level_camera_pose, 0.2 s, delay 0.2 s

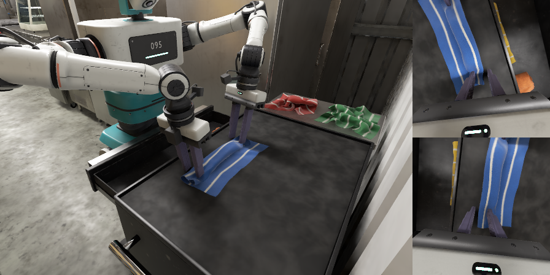R -36 405 489, 13 99 11, 79 -3 -62, 36. L 105 405 656, -11 98 -13, -64 3 77, 36. Base. Camera 1382, 0 53 85, 100 0 0
R491601372513599511579497438036 L526601414489598487436503577036 B500500500

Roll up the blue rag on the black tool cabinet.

R492602372512599512579498438023 L527602413488598487436502577019
